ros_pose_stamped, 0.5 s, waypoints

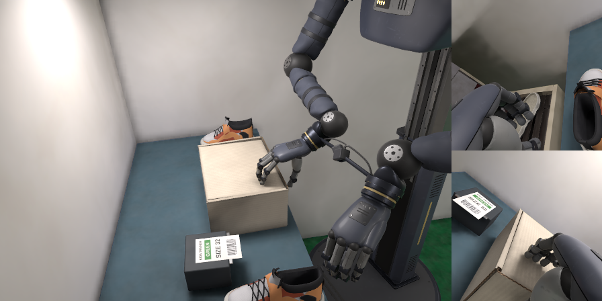R 434 -1 135, 29 -7 -95, 93 -22 30, 72, tips 15 7 126, 20 93 126, 4 95 125, -13 95 122, -28 97 106. L 480 340 190, 12 5 -99, -93 -34 -13, 26, tips 15 -26 124, 21 -68 125, 4 -68 125, -12 -67 122, -27 -69 109. Base. Camera 788 676 718, -25 -81 -53, -94 34 -8
right_pose: {position: {x: 0.4339, y: -0.0006, z: 0.1346}, orientation: {x: 0.776, y: 0.613, z: 0.092, w: 0.119}}
right_gripper: {position: 0.0716}
right_thumb: {thumb_x: 0.0154, thumb_y: 0.0072, thumb_z: 0.1257}
right_index: {index_x: 0.0205, index_y: 0.0927, index_z: 0.1260}
right_middle: {middle_x: 0.0036, middle_y: 0.0950, middle_z: 0.1250}
right_ring: {ring_x: -0.0128, ring_y: 0.0947, ring_z: 0.1216}
right_little: {little_x: -0.0279, little_y: 0.0971, little_z: 0.1061}
left_pose: {position: {x: 0.4801, y: 0.3405, z: 0.1900}, orientation: {x: -0.818, y: 0.571, z: -0.038, w: 0.055}}
left_gripper: {position: 0.0264}
left_thumb: {thumb_x: 0.0147, thumb_y: -0.0263, thumb_z: 0.1242}
left_index: {index_x: 0.0208, index_y: -0.0676, index_z: 0.1251}
left_middle: {middle_x: 0.0043, middle_y: -0.0677, middle_z: 0.1251}
left_ring: {ring_x: -0.0122, ring_y: -0.0674, ring_z: 0.1215}
left_little: {little_x: -0.0273, little_y: -0.0693, little_z: 0.1092}
base: {forward: 0.0000, left: 0.0000, turn_left: 0.000}

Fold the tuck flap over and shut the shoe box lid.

right_pose: {position: {x: 0.4337, y: -0.0004, z: 0.1311}, orientation: {x: 0.776, y: 0.613, z: 0.090, w: 0.117}}
right_gripper: {position: 0.0828}
right_thumb: {thumb_x: 0.0154, thumb_y: -0.0022, thumb_z: 0.1247}
right_index: {index_x: 0.0215, index_y: 0.0964, index_z: 0.1251}
right_middle: {middle_x: 0.0038, middle_y: 0.0964, middle_z: 0.1252}
right_ring: {ring_x: -0.0128, ring_y: 0.0962, ring_z: 0.1216}
right_little: {little_x: -0.0278, little_y: 0.0971, little_z: 0.1063}
left_pose: {position: {x: 0.4809, y: 0.3396, z: 0.1901}, orientation: {x: -0.818, y: 0.571, z: -0.038, w: 0.054}}
left_gripper: {position: 0.0266}
left_thumb: {thumb_x: 0.0148, thumb_y: -0.0258, thumb_z: 0.1244}
left_index: {index_x: 0.0208, index_y: -0.0679, index_z: 0.1249}
left_middle: {middle_x: 0.0043, middle_y: -0.0678, middle_z: 0.1251}
left_ring: {ring_x: -0.0130, ring_y: -0.0673, ring_z: 0.1210}
left_little: {little_x: -0.0272, little_y: -0.0695, little_z: 0.1092}
base: {forward: 0.0001, left: 0.0000, turn_left: 0.000}
